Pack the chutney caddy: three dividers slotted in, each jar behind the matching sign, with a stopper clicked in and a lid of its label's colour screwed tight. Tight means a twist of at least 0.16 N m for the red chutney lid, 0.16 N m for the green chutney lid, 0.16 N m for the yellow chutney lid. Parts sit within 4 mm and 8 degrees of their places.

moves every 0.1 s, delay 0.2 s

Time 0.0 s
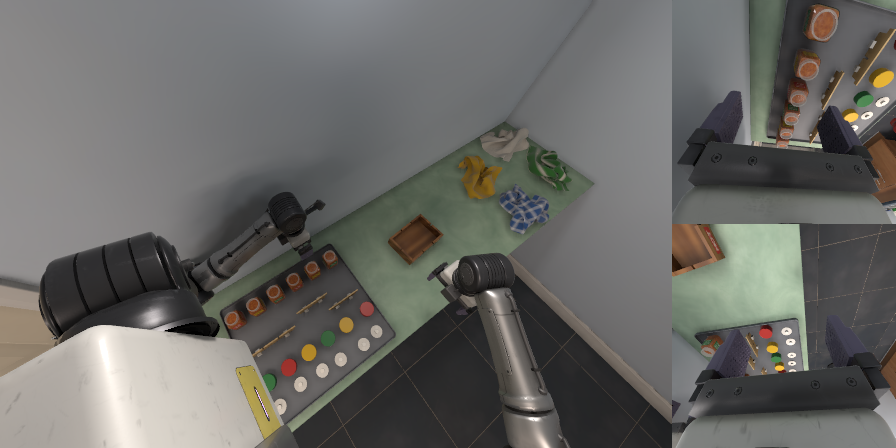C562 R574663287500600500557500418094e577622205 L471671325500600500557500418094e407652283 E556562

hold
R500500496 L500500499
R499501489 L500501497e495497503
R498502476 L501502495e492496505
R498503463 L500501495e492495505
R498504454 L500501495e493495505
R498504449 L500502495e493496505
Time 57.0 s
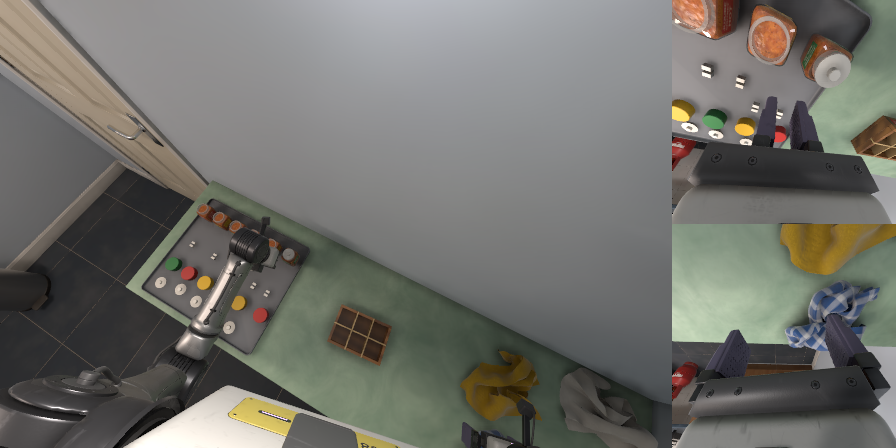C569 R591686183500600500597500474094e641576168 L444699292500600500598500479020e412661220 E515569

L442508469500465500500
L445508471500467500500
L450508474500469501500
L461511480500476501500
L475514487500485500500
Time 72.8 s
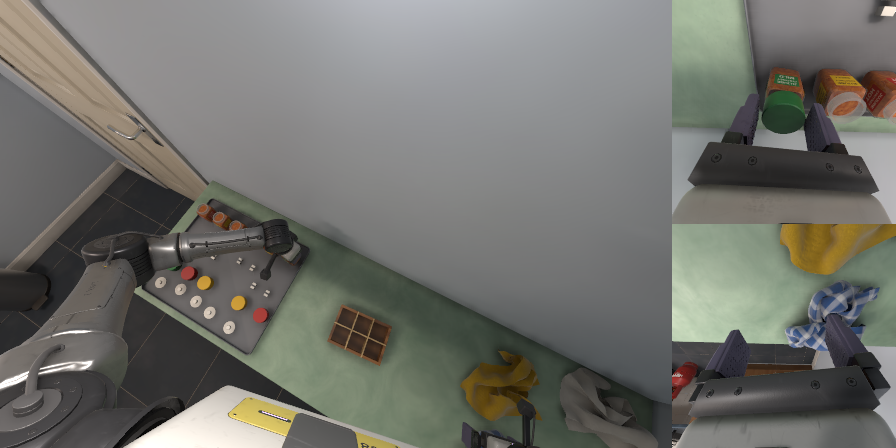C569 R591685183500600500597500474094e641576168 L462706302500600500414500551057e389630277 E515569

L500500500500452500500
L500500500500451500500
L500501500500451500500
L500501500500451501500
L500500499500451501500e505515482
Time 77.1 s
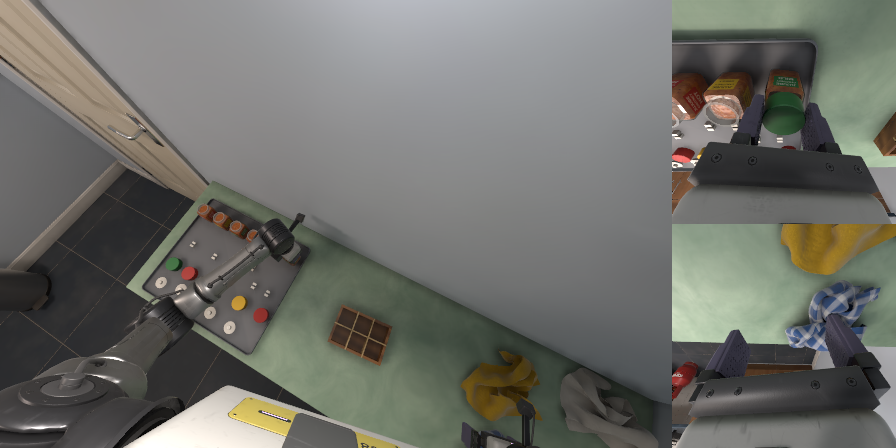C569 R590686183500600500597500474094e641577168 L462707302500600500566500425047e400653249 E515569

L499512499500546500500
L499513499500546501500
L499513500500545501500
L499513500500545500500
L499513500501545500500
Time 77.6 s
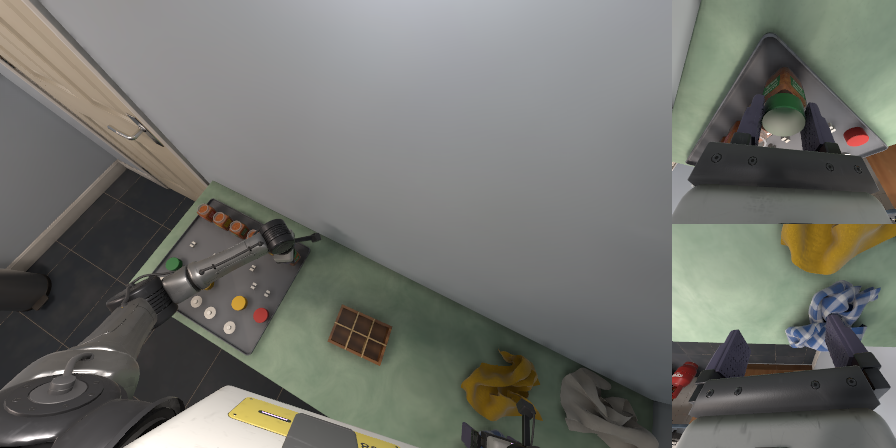C569 R590686183500600500597500474094e641577168 L462707302500600500496500400046e395647257 E515569

L499513500501545500500
L499513500501546500500
L500512500501546500500
L500513500501545500500
L500513500501545500500
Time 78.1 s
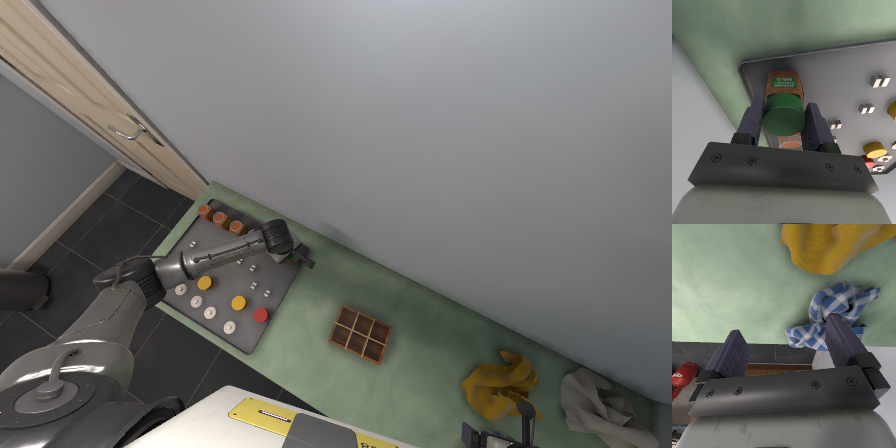C569 R590686183500600500597500474094e641577168 L462707302500600499418500443046e391638268 E515569

L500513500501545500500
L500513500500545500500
L500512500500546500500
L500513500501546500500
L500513500501545500500
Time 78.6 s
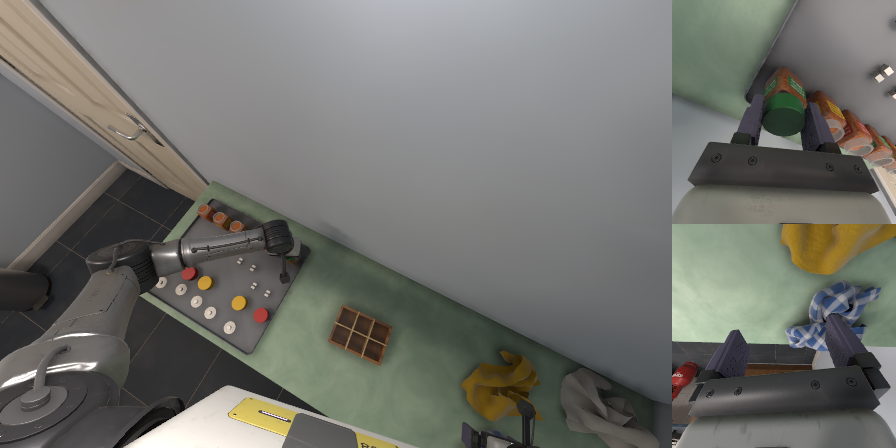C569 R590686183500600500597500474094e641576168 L462707302500600500403500523046e390632276 E515569

L500513500500539500500
L500512499500531500500
L500513496500520501500
L499513495499511501500
L499513495499506501500
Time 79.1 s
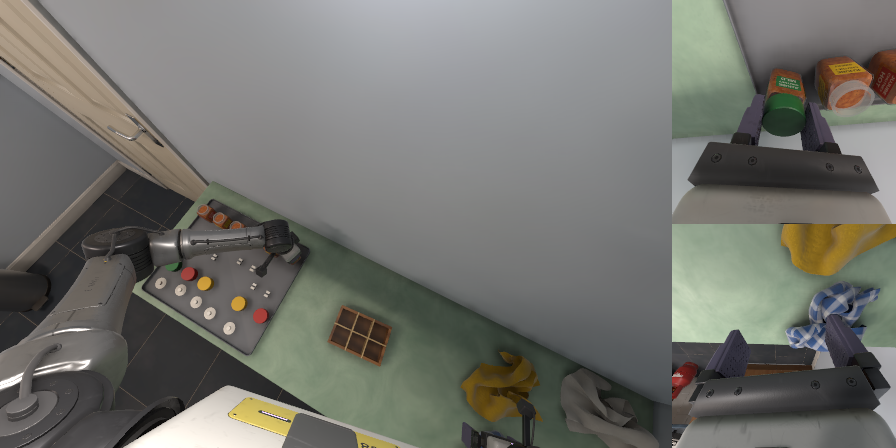C569 R590686184500600500597500474094e641576167 L462707303501600501434500575046e390627281 E515569

hold
hold
L499506495
L500498494
L503485492499500500500
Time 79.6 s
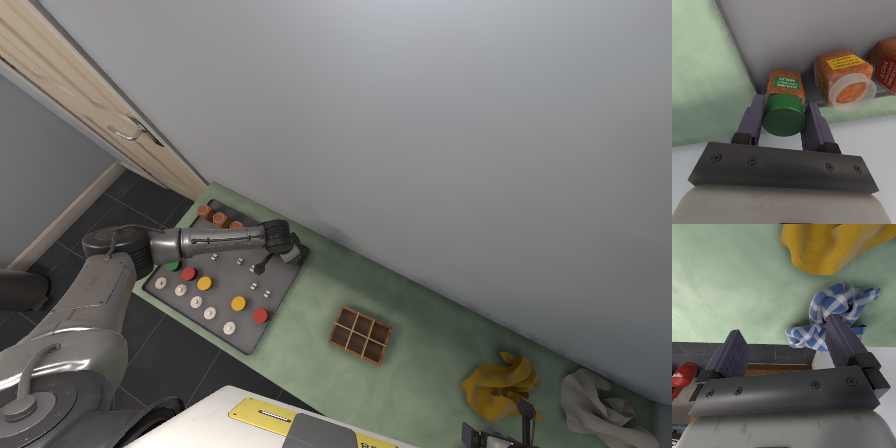C569 R591686184500600500597500474094e641577167 L462707303500600501438500578046e391627281 E515569

L508473492500498500500
L520475484500495500500
L532484471500492500500
L542490461500491500500
L546491458500490500500
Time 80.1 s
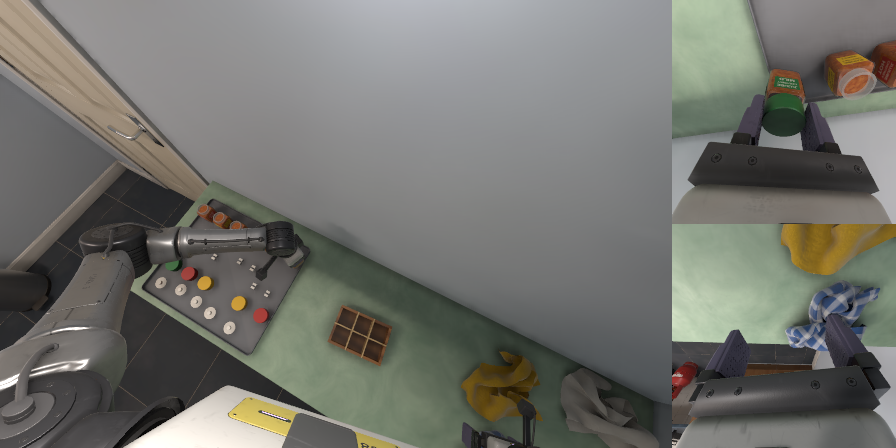C569 R590685183500600500597500474094e641576168 L467698296500600500434500575046e390626282 E515569

L547491457500489500500
L546491457500489500500
L546492457500489500500
L547491457499489500500e547528483
L548491456499489499500
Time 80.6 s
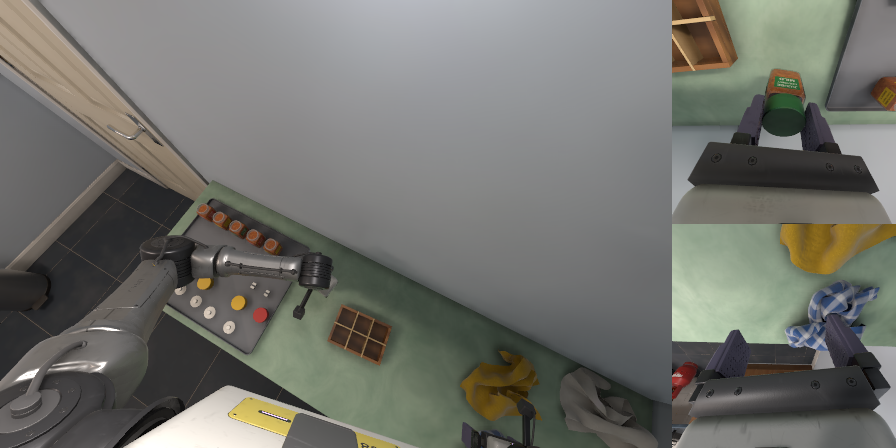C569 R591685183500600500597500474094e641576168 L492693273500600501420499561046e409639280 E515569

L547491457500489499500
L542492461500490500500
L537494466500491500500
L527501475500494500500
L517508484500496500500
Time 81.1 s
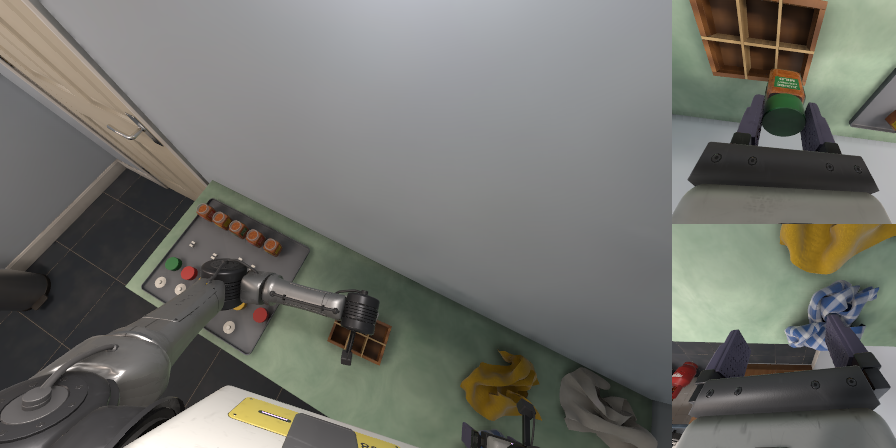C569 R591685183500600500597500474094e641576168 L518688249500600500409500542046e439653268 E515569

L507512493
L501512498
L499508501
L500504501
hold
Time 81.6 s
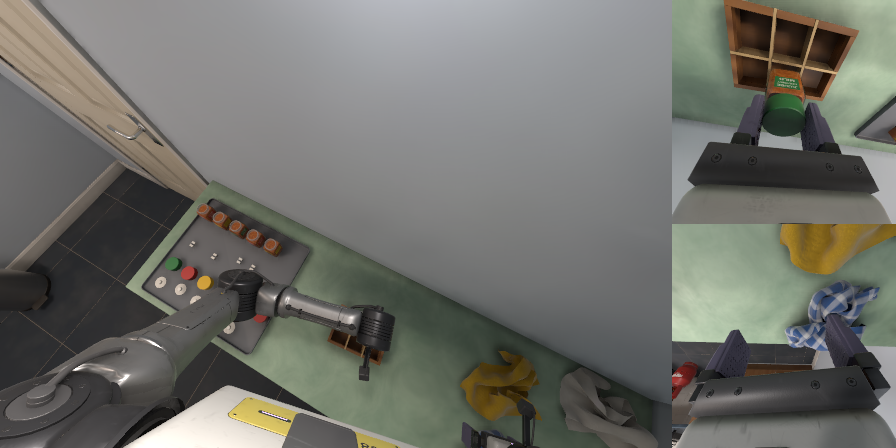C569 R591685183500600500597500474094e641576168 L523693245500600500408500539046e444655264 E515569

hold
hold
L500501500
L500503500500501500500
L500504500500502500500
L500505500500502500500
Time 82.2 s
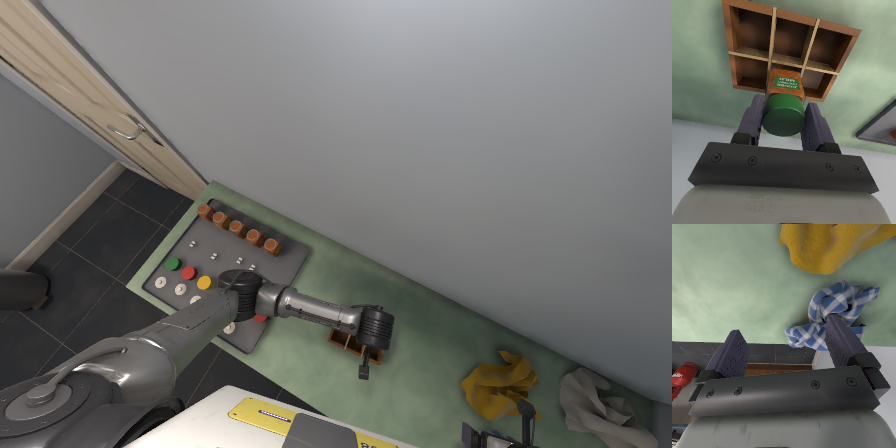C569 R591685183500600500597500474094e641576168 L523694245500600500408500539046e444655264 E515569

L501505500
L500505500
L500505500
L500505501
L500505500
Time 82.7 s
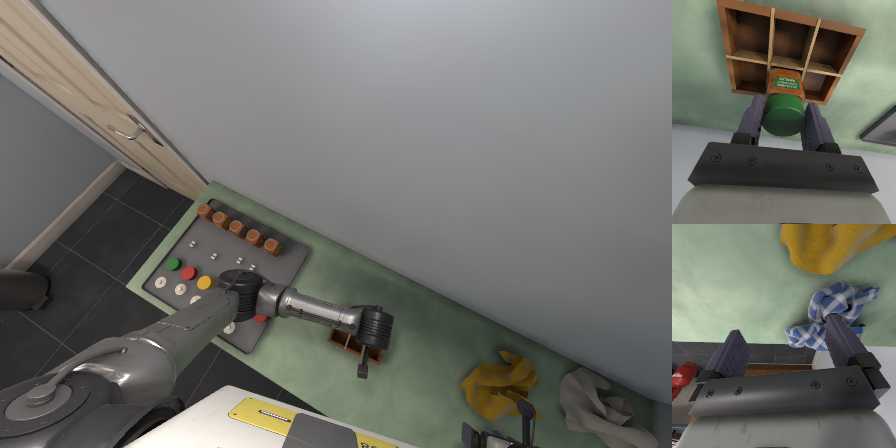C569 R591685183500600500597500474094e641576168 L523697245500600500409500541046e443655264 E515569

L500505500
L500505500
L500504500
L500504500
L500505500
